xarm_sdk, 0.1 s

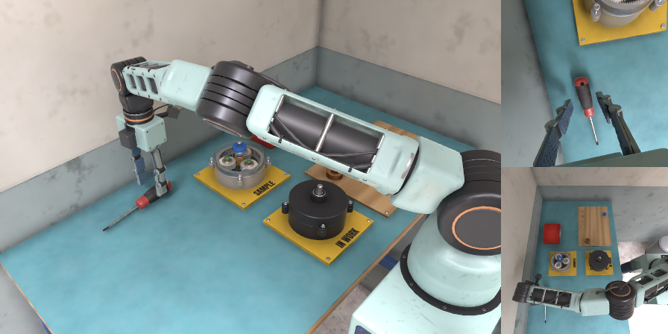R 698 97 914, 1 0 -100, -99 -10 -1, 56. Base. Camera -57 525 1583, 56 -57 -60, -72 -69 -1
arm.set_servo_cartesian([698.1, 97.4, 913.9, -179.4, -0.2, -84.0])
arm.set_gripper_position(343)
base.move(0.0, 0.0, 0.0)

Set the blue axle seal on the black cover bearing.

arm.set_servo_cartesian([682.1, 76.1, 941.7, -179.4, -0.1, -80.9])
arm.set_gripper_position(294)
base.move(-0.1, -0.1, 0.0)
